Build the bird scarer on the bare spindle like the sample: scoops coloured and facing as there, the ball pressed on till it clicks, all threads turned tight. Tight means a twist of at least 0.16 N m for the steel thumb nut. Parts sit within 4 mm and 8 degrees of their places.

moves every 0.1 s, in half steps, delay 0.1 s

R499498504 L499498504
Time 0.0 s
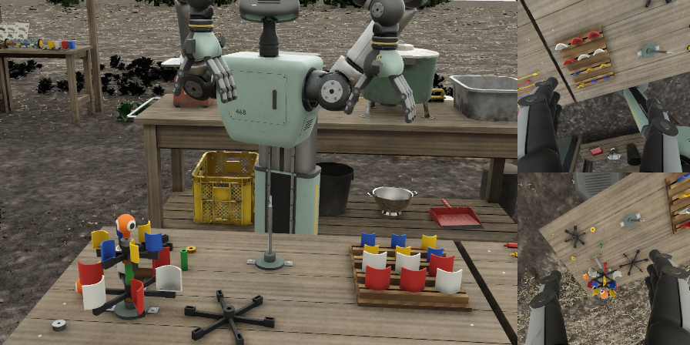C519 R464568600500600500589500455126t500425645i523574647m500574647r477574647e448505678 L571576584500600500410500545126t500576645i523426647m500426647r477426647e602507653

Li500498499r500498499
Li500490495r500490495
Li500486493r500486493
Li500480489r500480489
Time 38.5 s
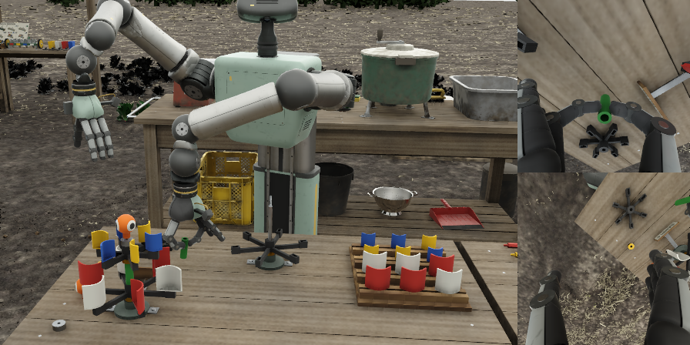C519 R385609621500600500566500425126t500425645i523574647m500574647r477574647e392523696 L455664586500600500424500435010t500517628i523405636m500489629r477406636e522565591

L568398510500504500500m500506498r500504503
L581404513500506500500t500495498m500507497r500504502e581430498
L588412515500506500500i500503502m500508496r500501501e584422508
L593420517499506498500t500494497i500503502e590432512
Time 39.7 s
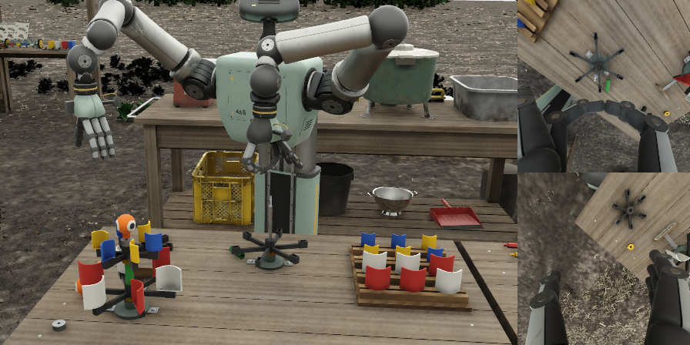C519 R386609621500600500566500425126t500425645i523574647m500574647r477574647e392523695 L503618594499600499417499444000t500509630i523398630m500495631r477397629e575528601

Li500504503r500506505
Li500505504m500504498r500505504
Li500506505r500503502
Li500506504
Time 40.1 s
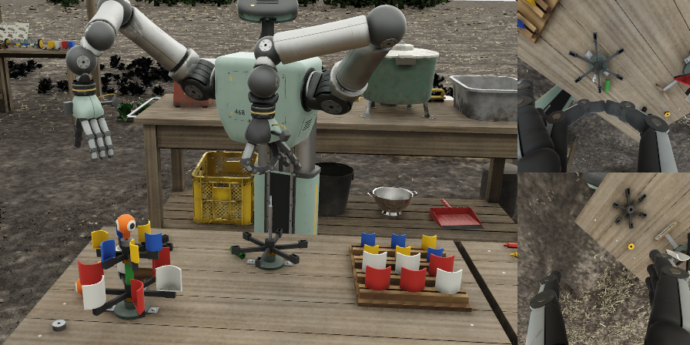C519 R386609621500600500566500425126t500425645i523574647m500574647r477574647e392523695 L502618594500600500417500444000t500510629i523402633m500496631r477405636e574528601

Li500506504r500498498
Lm500503498
Lt500498498r500496497
Li500501501
Lt500499498m500502498
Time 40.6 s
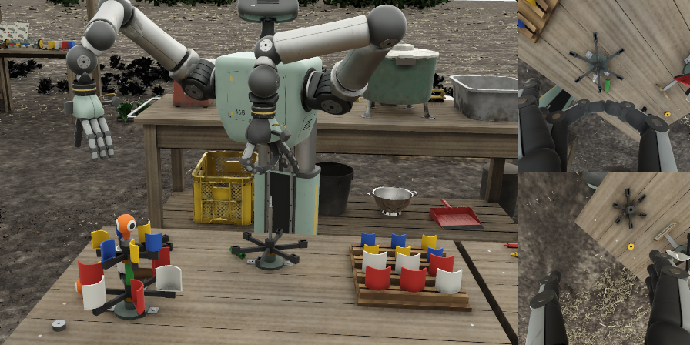C519 R386609621500600500566500425126t500425645i523574647m500574647r477574647e392523695 L502618594500600500417500444000t500510629i523408637m500496631r477408638e574528601

hold
hold
Lm500502499
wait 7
Ri500502499r500502499
Ri500510496r500510496
Ri500517491r500517491
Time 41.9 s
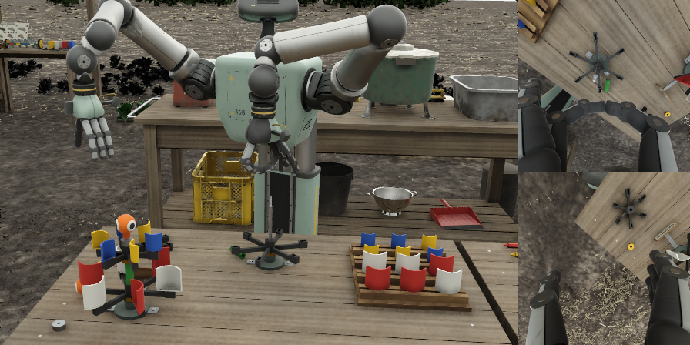C519 R386609621500600500566500425126t500425645i523575646m500574647r477575646e392523695 L502618594500600500417500444000t500510628i523409638m500496630r477406636e574528601

Ri500516491r500516491
Ri500516490r500516490
Ri500515489r500515489
Ri500510492r500510492
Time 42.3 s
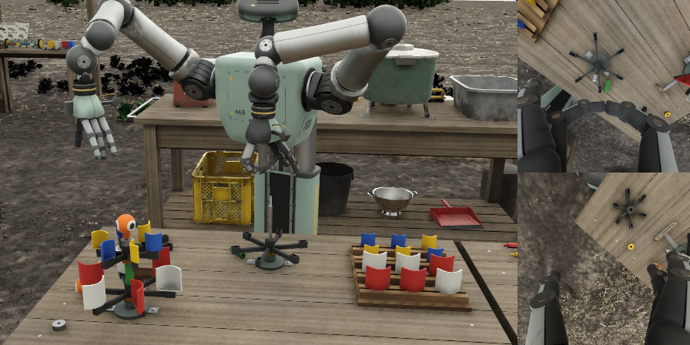C519 R386609621500600500566500425126t500424645i523594636m500574647r477594636e392523695 L502618594500600500417500444000t500510628i523409638m500496630r477406636e574528601

Ri500506495r500506495 Lt500499499
hold
R505502503500494500500t500504500m500497500 L496494507500502500500
R513506502500484500500t500507500m500493500e490514495 L492484515500504500500
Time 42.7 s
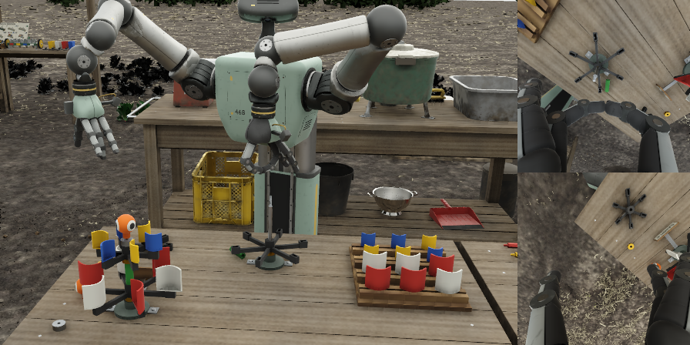C519 R386609621500600500567500426126t500425645i523603629m500573647r477603629e392523695 L502618594500600500417500444000t500510628i523409638m500496630r477406636e574528601

R523512501498470499500t500510500m500490500e485518498 L484468528500508500500
R532518503495452497500t500511500m500490500 L474454544500514500500
R543524504495438497500t500510500m500490500e485516500 L473456548500516500500
R551526503495430497500t500508500m500489500e484518496 L480476537500512500500
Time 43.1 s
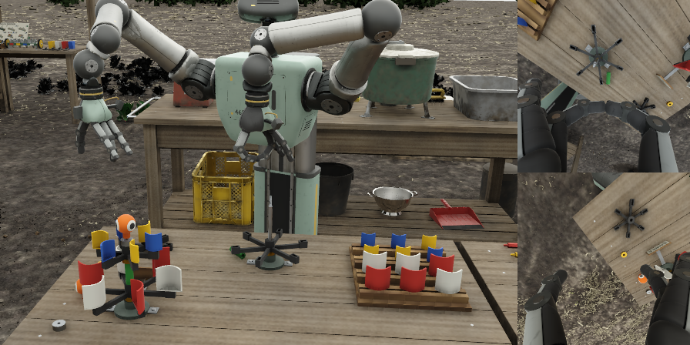C519 R391613621501600498584498446109t500436645i523603629m500562647r477603629e390525696 L498611601500600499413500450000t500510628i523409638m500496630r477406636e572525603

R554530500494426500500t500506499m500489499e481526493 L487492521502508499500
R556530498494424500500t500505499m500489499e484526495 L496498507
R556530499494424500500t500506500m500489500e487522491
R557528501492424500500t500507500m500489500e486524490
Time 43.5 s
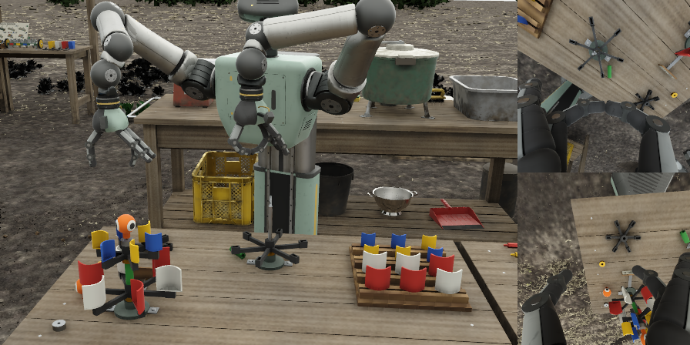C519 R402619620503600495600497498089t500443645i523603629m500549646r477603629e386530696 L495609604500600500411501455000t500510628i523409638m500496630r477406636e568522605

R555530502492422500500t500509500m500489500
R553530503492422500500t500509500m500488500
R554528500490424501500t500509499m500488500
R555530502490424503500t500509499m500488500
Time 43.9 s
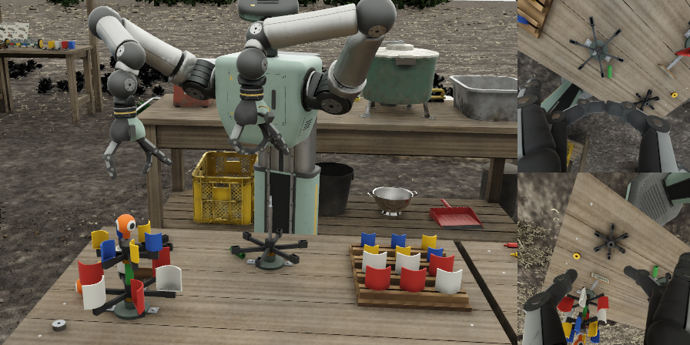C519 R414626620506599491584500554067t500451645i523603629m500536646r477603629e384533694 L495609605500600500411500455000t500510628i523409638m500496630r477406636e569522605

R554530500490426503500t500509500m500488500e509500481
R554530500489424504500t500509500m500495500e512498478
R555528502489424505500t500510500m500495500
R555528502487424506500t500511500m500497500
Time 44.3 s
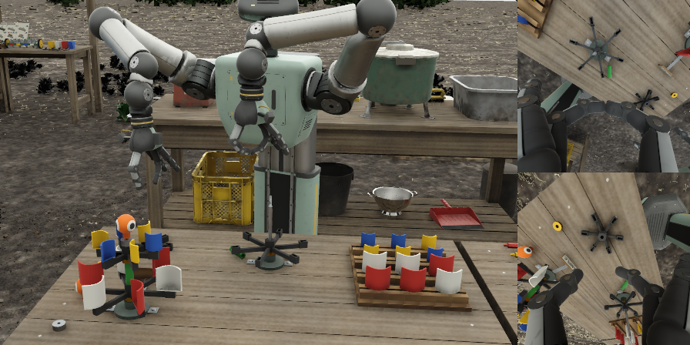C519 R427634620509599487535509593045t500462645i523603629m500525646r477603629e386533689 L495609604500600500411500455000t500510628i523409638m500496630r477406636e569522605

R552530501487426506500t500512500
R553530503488426508500t500511500
R552528501488426508500t500508498i500499501m500485496r500499501e520500469
R555530502486422509500t500501500i500500499m500499500r500500499e523500466
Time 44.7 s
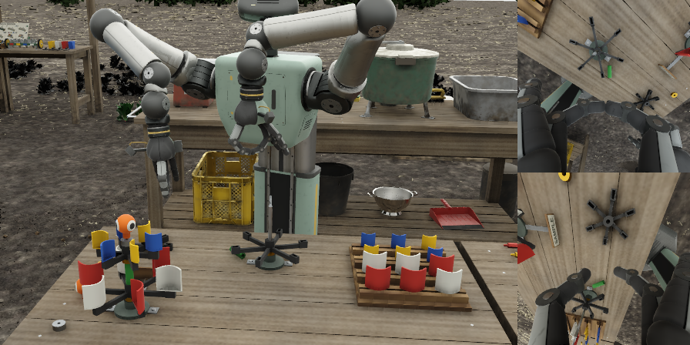C519 R439640620511598484479518596029t500474645i523603629m500520646r477603629e389534683 L495609604500600500411501455000t500510628i523409638m500496630r477406636e569522605

R554528500486424509500t500502500e522502464
R553528503486424510500t500502501m500507502
R553530503485422511500i500504497r500504497
R555530502485422511500i500504496r500504496
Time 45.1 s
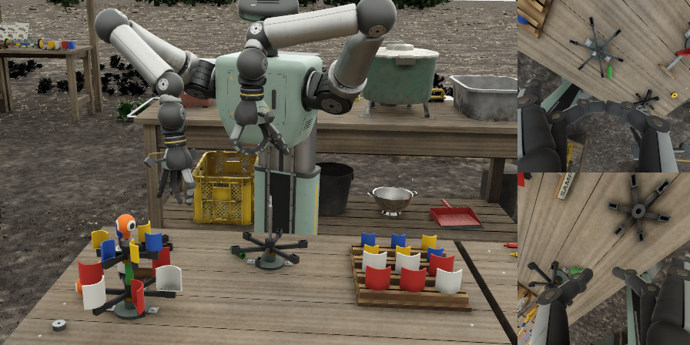C519 R449646620513597481434523572028t500475645i523599632m500521646r477599632e393534677 L495609604500600500411500455000t500510628i523409638m500496630r477406636e569522605

R554530500485424511500e533506458
R554530500483424514500i500501499r500501499
R552530501483426514500e521526460
R555532502483426514500e514538458
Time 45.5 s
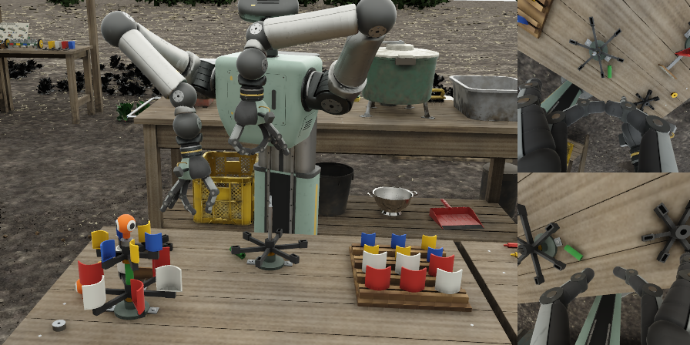C519 R461653619515596478404520521028t500476645i523603628m500522647r477603628e400536668 L495609604500600500411500455000t500510628i523409638m500496630r477406636e569522605

R551534501483428514500
R551534501481430514500
R547538502481436514500
R545540503483442514500
